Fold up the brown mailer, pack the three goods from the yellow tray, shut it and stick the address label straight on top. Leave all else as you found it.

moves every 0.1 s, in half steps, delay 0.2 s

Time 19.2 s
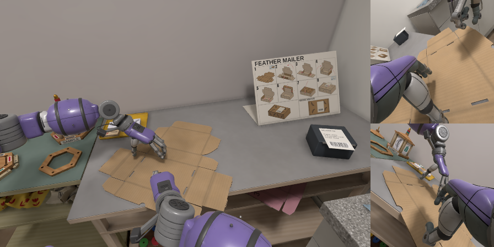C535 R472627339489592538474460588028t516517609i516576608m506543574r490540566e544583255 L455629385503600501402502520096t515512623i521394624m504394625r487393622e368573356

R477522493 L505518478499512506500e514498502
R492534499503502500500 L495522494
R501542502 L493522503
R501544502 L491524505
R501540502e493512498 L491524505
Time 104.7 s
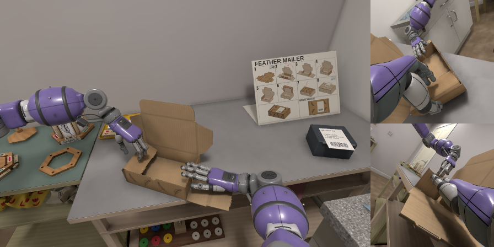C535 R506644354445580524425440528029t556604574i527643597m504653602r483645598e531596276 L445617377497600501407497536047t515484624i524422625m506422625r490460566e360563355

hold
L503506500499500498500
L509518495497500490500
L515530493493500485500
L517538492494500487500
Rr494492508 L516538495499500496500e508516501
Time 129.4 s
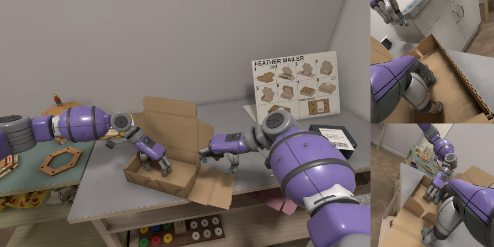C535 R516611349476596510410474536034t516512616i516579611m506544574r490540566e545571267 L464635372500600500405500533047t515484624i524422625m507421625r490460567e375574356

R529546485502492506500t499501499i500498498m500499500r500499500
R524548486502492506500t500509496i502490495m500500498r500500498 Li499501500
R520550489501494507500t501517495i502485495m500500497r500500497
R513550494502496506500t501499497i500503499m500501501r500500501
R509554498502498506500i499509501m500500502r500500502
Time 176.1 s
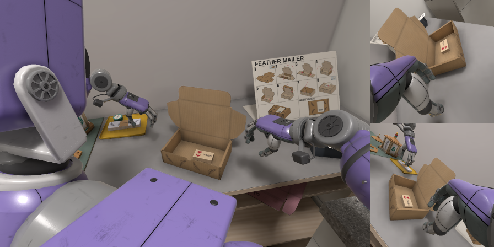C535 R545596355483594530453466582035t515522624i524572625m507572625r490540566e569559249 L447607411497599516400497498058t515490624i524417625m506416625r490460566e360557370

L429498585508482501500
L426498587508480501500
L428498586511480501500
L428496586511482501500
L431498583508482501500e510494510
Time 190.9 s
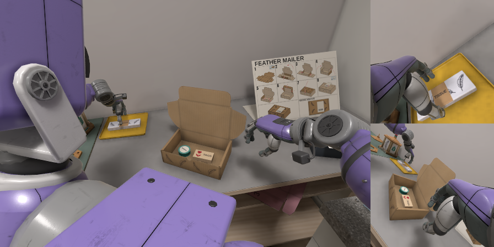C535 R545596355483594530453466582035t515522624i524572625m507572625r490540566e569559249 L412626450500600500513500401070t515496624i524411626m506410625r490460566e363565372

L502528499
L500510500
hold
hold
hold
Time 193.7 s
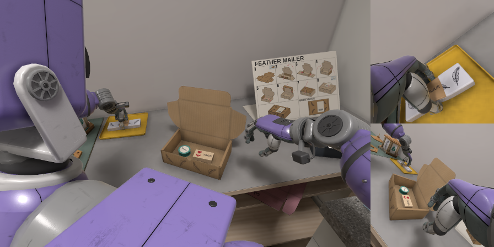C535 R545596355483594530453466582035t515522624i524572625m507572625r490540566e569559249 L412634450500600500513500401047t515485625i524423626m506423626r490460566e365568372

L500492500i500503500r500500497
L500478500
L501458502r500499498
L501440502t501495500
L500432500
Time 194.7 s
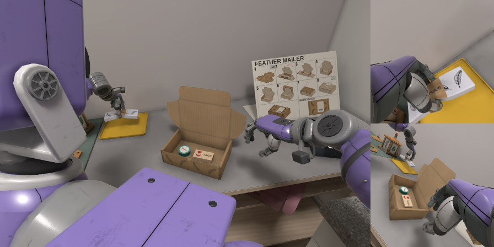C535 R545596355483594530453466582035t515522624i524572625m507572625r490540566e569559249 L412616450500600500512500401041t515482624i524426625m506425625r490459560e362562372

hold
L502478496t500498500r500500502
L507436492500502500500r500501502
L521420475500510500500r500501502e493472498
L546444448500518500500r500500502e491478495
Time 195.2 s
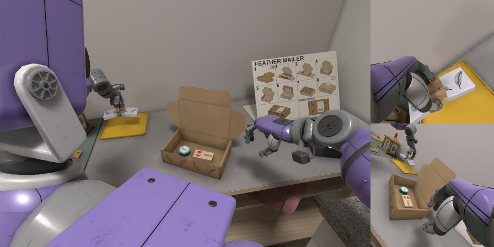C535 R545596355483594530453466582035t515522624i524572625m507572625r490540566e569559249 L413612450500600500512500401041t515482625i524426625m506426625r490459562e362562372

L565476425500526500500t500498500e489490493
L572494417499530498500r500500501e489496493
L574500413499530498500
L574500413499530498500
L574500413498530501500r500500501
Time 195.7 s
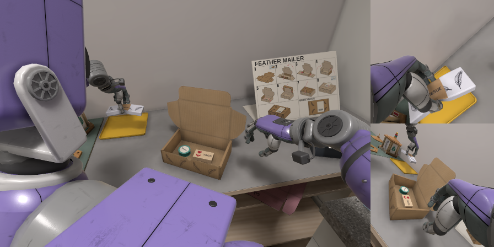C535 R545596355483594529453466582035t515522624i524572625m507572625r490540566e569559249 L426602434500600500493500400042t515483625i524426625m506426625r490459564e360558370

L574500413498530501500
L573500416499530498500
L575500417499528498500e527498517
L584502425499524498500e551496528
L594502438498516501500
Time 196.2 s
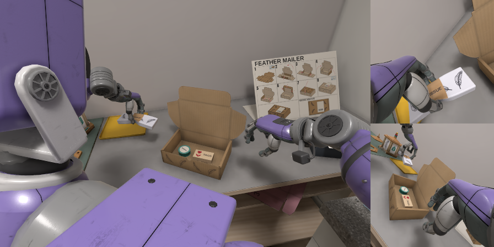C535 R545596355483594530453466582035t515522624i524572625m507572625r490540566e569559249 L445602412500600500467501406042t515483625i524426625m506426625r490459565e362559372

L598506450498508501500
L603504459
L607506461e609504533
L605504462e610500525
L607504461e613502517
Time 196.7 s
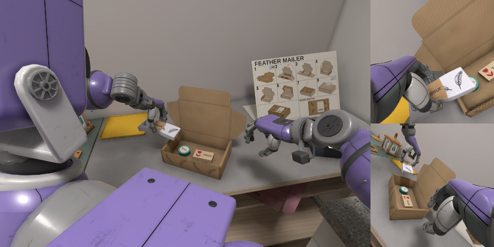C535 R545596355483594530453466582035t515522624i524572625m507572625r490540566e569559249 L470603398500600500458500409042t515483625i524426625m506426625r490459565e381560381

L607506461e614504508
L593518466e600510500
L577538472e582522493
L553544480e555524492
L525526490
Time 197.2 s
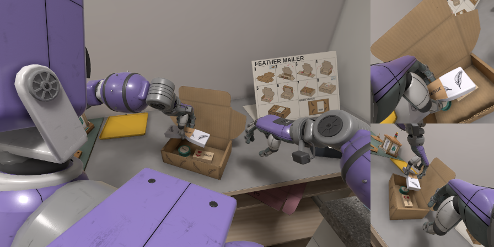C535 R545596355483594529453466582035t515522624i524572625m507572625r490540566e569559249 L496606389499600500458499409042t515483625i524426625m506426625r490459565e410561385

L506506498
hold
hold
hold
L502522506
L506546513
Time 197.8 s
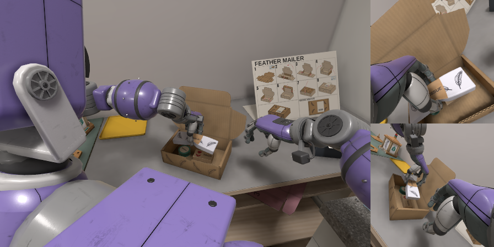C535 R545596355483594530453466582035t515522624i524572625m507572625r490540566e569559249 L501611387500600500458500409042t515483625i524426625m506426625r490459565e417564384

L508562517
L507560515
L503546507
L500536503e500514497
L500530500e503510498
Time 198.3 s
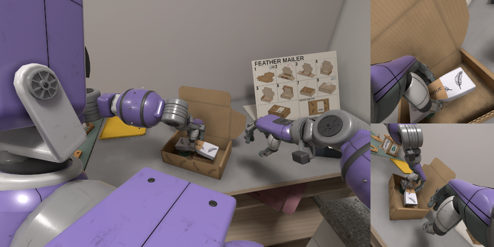C535 R545596355483594530453466582035t515522624i524572625m507572625r490540566e569559249 L502622390500600500458500409042t515483625i524426625m506426625r490459565e417570383

L500528500e500510497
L500518500
hold
hold
hold
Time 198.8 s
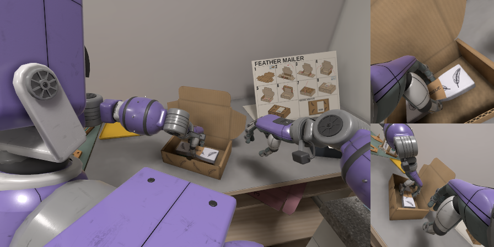C535 R545596355483594530453466582035t515522624i524572625m507572625r490540566e569558249 L502629390500600500458500409042t515483625i524426625m506426625r490459565e418573382

Lt500498499i500499500m500499500
Lt500504499i500494500m500494500
Lt500510500i500487500m500487500r500500501
Lt500511500i500487500m500487500
hold
hold
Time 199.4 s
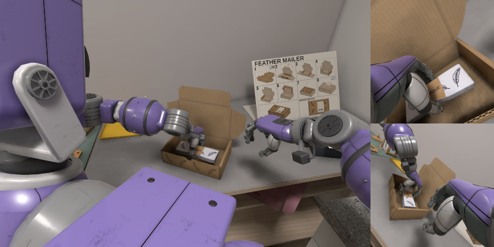C535 R545596355483594530453466582035t515522624i524572625m507572625r490540566e569559249 L502630390500600500458500409058t515490625i524417626m506417625r490459566e418573382

hold
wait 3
L499480498
L499446496
L495418491
L492410483e495454509
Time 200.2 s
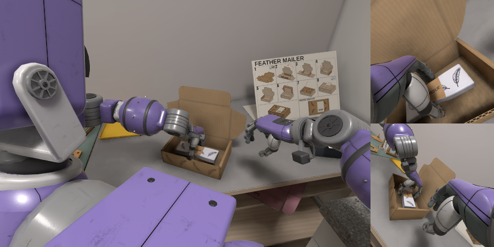C535 R545596355483594530453466582035t515522624i524572625m507572625r490540566e569559249 L502629390500600500458500409069t515495624i524411626m506411625r490459566e417573382

L492430483e498460507
L497462490
hold
hold
hold
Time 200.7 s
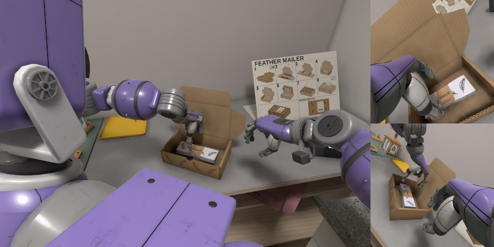C535 R545596355483594530453466582035t515522624i524572625m507572625r490540566e569559249 L501611387500600500458500409069t515495624i524411626m506411625r490459566e417564384

R493508511501492502500t500505500i500496500m500495500 L498468504507500497500t500494500i500505500m500506500
R489518522502484503500 L496436511515500493500t500488500i500511500m500511500
R486524527502480503500t500505500i500496500m500495500 L496416514517500492500t500488500i500511500m500512500
R486522527501480502500i500499500m500498499 L496420511515500493500t500489500i500512500m500512500e494458502
R484522528503480500500t501512497i499494499m499494498r500501498 L496416511517500492500t500490500i500512500m500512500e491454502
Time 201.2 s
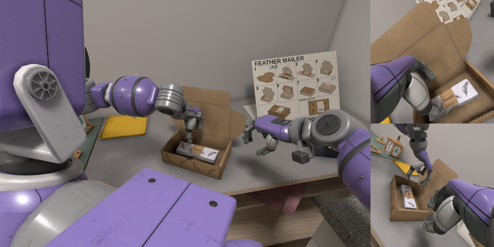C535 R544598357480594529449465579028t515525624i524569625m507569626r490540566e570560252 L501604388502600505458506409058t515490624i524416626m506417625r490459566e416561384

R486522527504480502500t500501500i500499500m500498500r500500501 L497418512517500492500t500491500i500508500m500507500e488458502
R486524527502480503500t500508498i499496499m500495499r500500499 L497418512517500492500t500496500i500506500m500505500e492458499
R486524527502480503500t499495502i500501501m500502501r500500501 L497418512518500493500t500497500m500503500
R484522528501480502500 L497420515518500493500t500498499m500502499
R484522528501480502500 L501424520517500492500t501489497i499506498m500506498r500500498
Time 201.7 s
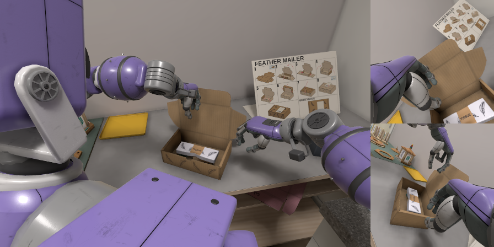C535 R540603364473592527437462568016t516532623i523565625m506563625r490540566e570565264 L500583392509598519459521411028t515475625i524432626m506432625r490459566e414550384

R486522527501480502500 L512440537512500493500t500498500i500502500m500501500r500501500
R486524527502480503500t500499500 L522462557507500497500t500493499i499504499m500503499r500500499
R486526527504480502500 L528494564t499504502i500497501m500498501r500500501e508496501
R486530527504482502500 L526520558t500503501m500498501
R488538520501486502500 L516550536t500504501
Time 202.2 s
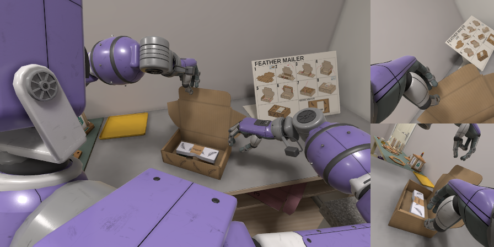C535 R535609371467591523426459554022t515528625i523565626m506565625r490540566e568571277 L502567400514594531461534415018t515469623i523437625m506436624r490460565e413544384

R493550513500490500500 L506568513
R498552507 L501550502
R498550501
R502530499e497506502
hold
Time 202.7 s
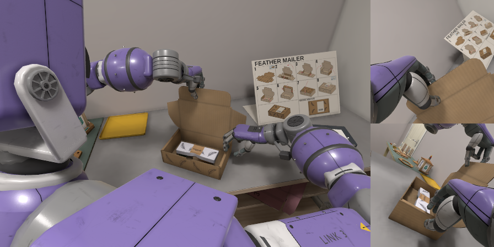C535 R533620376463591521421458545022t515528625i523565626m506565625r490540566e565578286 L506577409514594531461534415023t515472625i523434626m506434625r490460566e414550384

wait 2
Ri501500499
hold
Rm500498502
Ri500499500 L502502503
Rm500497502
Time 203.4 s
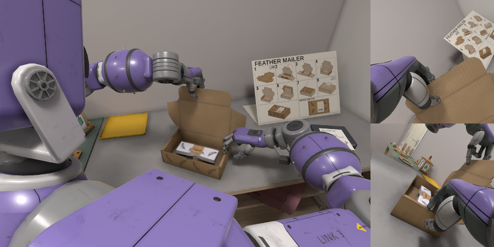C535 R533622376463590522422457544023t515528625i524566625m506567624r490540566e564578286 L506577408514594531461535415023t515472625i523434626m506434625r490460566e414550384

L501502502
hold
Rm500497501 Lt500496500i500503500m500503500
Lt500494500i500506500m500505500
Lt500494500m500505500
Lt500495500i500506500m500505500
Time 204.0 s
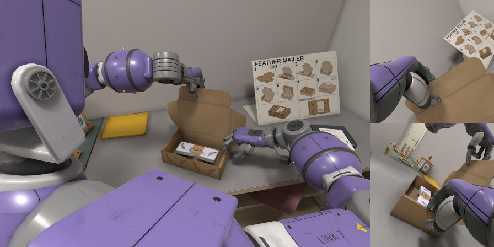C535 R533622376463590522422456544023t515528625i524565625m506567626r490540566e564578286 L506577408514594531461535415019t515470625i523436626m506436626r490460566e414550384

Rm500497500 Lt500495500i500506500m500505500
Rm500496500 Lt500495500i500506500m500505500
Lt500495500i500507500m500506500
Lt500495500m500506500
Lt500495498i499504498m500502498
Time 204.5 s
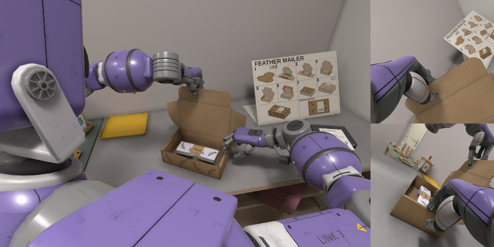C535 R533622376463590522422456544023t515528625i524565625m507567625r490540566e564578286 L506577408514594531461535415003t515462625i524445626m506444626r490460566e414550384

Lt501484494i498508496m500504497r500500498
Rm499496500 Lt503475489i497511495m499508495r500500497
Lt503474488i497513494m499510494r500500497
Li497514494m499511494r500500497
Rm500496500 Lt503476489r500500497
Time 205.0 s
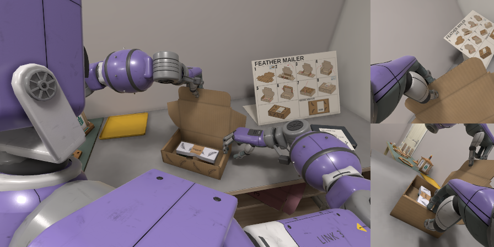C535 R533622376463590522422456544023t515528625i524565625m506566625r490540566e564578286 L506577408514594531461534415000t515460624i524447626m506446625r490460564e414550384

Lr500500497
Lr500500497
L501500502502500499500
Rm500496501 L499502496515500493500r500499497
L494502489528500488500
L493504485536500484500e484512503
L494504487537500483500i495514494r500499499
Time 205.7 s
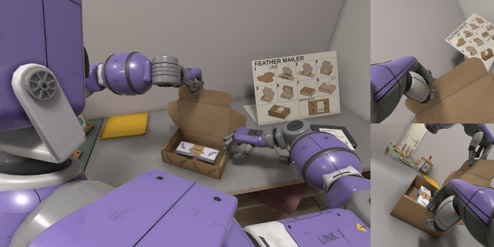C535 R533622376463590522422456544022t515528625i524565625m506566625r490540566e564578286 L505577408517591538462541417000t516460624i525447626m506446625r490459557e414551384

L494506487537502483500
L494508487537502483500
L494510487537500483500
L494510487537500483500e504526499
Rm499496500 L494512487537500483500e509524498
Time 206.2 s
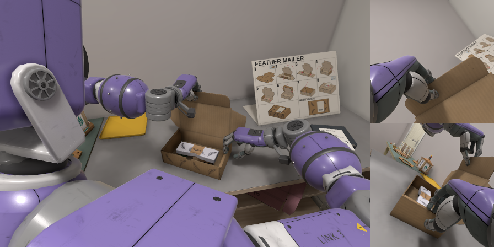C535 R533622376463590522422456544022t515528625i524565625m506566626r490540566e564578286 L504578405529571564470571436000t515460624i525447626m506447625r490458556e411556385

L494516487539500482500e509530498
L494520487537500483500e510534497
Rm500496500 L494526487532500485500e513534494
L495538484522500490500e513534494
L494548487512500496500
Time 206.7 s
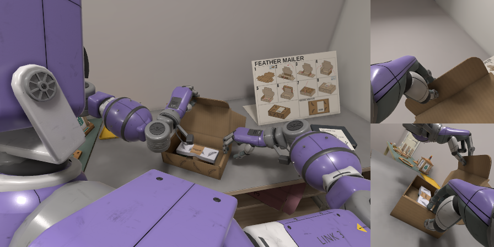C535 R533622376463590522422456544022t515528625i524565625m506566625r490540566e564578286 L502580401538542582483591461000t515460624i525447626m506447625r490458556e413563384

L498542494506500501500t504477490i495516493r500499500
Rm500497500
hold
hold
L504516505t504478490i496516493m499511495
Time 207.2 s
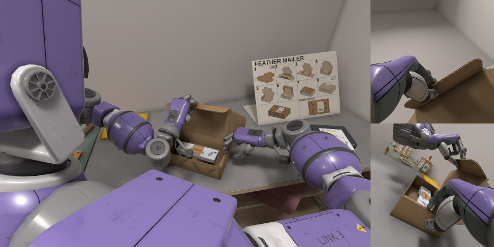C535 R533622376463590522422457544022t515528625i524565625m506566625r490540566e564578286 L501585398540532586487595470000t515458624i524446626m506446625r490457556e415569383

L503518500494500505500t502489496i498508497m500505498
L501520494491500507500t500501500i501500500m501500500
L501526494i500499500m500499500
L502532496495500504500t500501500i500499500m500499500e501524494
L502536499t500502500i499500499m499499499e497532493
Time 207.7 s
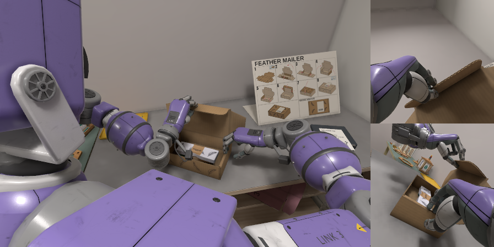C535 R533622376463590522422457544022t515528625i524565625m506566625r490540566e564578286 L501586397539535585485594468001t515460624i525444627m507444625r490457556e415570383

L503536500t500503500i499500499m500499499e494534492
Rm501497501 L504538502t500510500i499494498m500495499r500502504e494534492
L504534505495500504500t500516499i500487498m500490498r500503506e494532492
L503504500494500505500t500514499i499489497m500491498r500503507e489518496
L499470496492500506500t500507500r500501506e490494503
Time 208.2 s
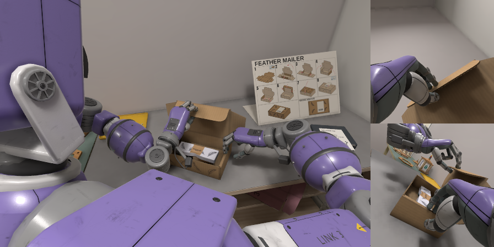C535 R533622376463590522422457544022t515528625i524565625m507566625r490540566e564578286 L500593396540536585486593467020t515467624i524434626m507432626r490458558e414576382

L497448493t500501501i499499499e493476508
Rm499497500 L495444491i500502499e496470508
L492448481498500501500i500504501m500502500e498482504
L486462470t500499500i501505502m500504501e496508498
L488478476m500504501e496516495
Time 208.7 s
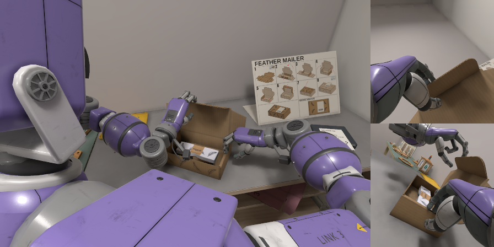C535 R533622376463590522422457544023t515528625i524565625m507566625r490540566e565578286 L499584394539540583483592464037t515477625i523426624m506425624r490460565e412575382

Rm500497501 Li500502500
Lm500502500
Lm500501500
Lr500500501
hold
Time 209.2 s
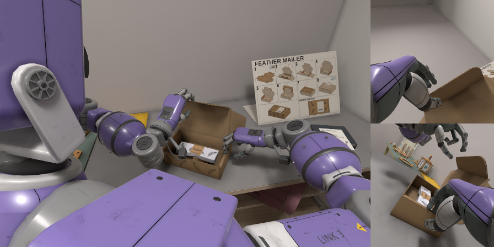C535 R533622376463590522422457544023t515528625i524565625m506566625r490540566e564578286 L497579390538541583483591463031t515476625i524430625m506430625r490460565e411576382

R505498491496506498500t500499500i500501500m499498501 L488500502t500499500e486510498
R518466478493516495500 L466500499499500498500t501491498i500503500m500504499r500500499e459530494
R523440471491530495500 L450502504492502496500t500497500i500501500m500502500r500500499e434540488
R520434474489542493500m500501499 L447502517485504491500t500494499i500502500m500503499e423526487
R515448478489548493500m501502499 L454504529480506488500t501487497i499507499m500506498r500499498e424506492
R513458482489550493500 L465506536477506488500t500499500i500501500m500501500r500500501e431492494
